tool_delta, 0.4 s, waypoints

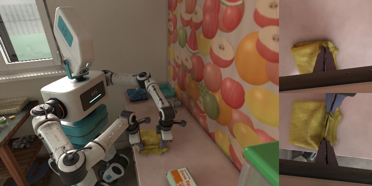R -38 661 698, 19 95 27, 6 26 -96, 4. L 80 663 705, -7 96 26, 5 26 -96, 4. Base. Camera 701, -3 43 90, 100 8 0

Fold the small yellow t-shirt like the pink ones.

R500501502500500500501 L501501503500500500499 B500500500
